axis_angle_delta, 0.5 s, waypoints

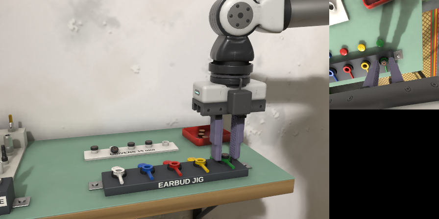R 600 -1 34, 0 0 -100, -25 -97 0, 24. Camera 224 342 240, 83 -49 -25, -51 -86 0

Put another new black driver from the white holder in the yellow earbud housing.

position: 0.3 0.1 1.4; gripper: 2.2
